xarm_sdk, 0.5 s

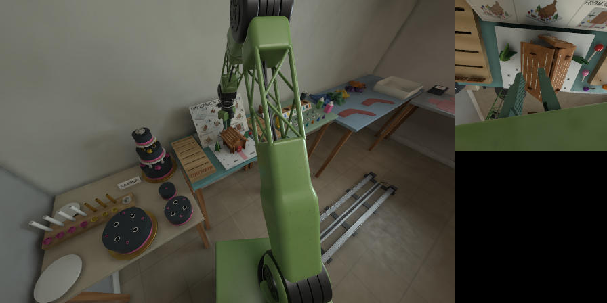R 825 139 1031, 0 0 -100, 73 -69 0, 26. Base. Camera 21 189 1632, 70 -5 -71, -7 -100 0
arm.set_servo_cartesian([825.2, 139.4, 1030.9, -180.0, -0.2, 46.6])
arm.set_gripper_position(212)
base.move(0.0, 0.0, 0.0)

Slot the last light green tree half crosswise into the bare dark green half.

arm.set_servo_cartesian([884.4, 53.8, 1027.3, -180.3, 0.0, 68.5])
base.move(0.0, -0.1, 0.0)
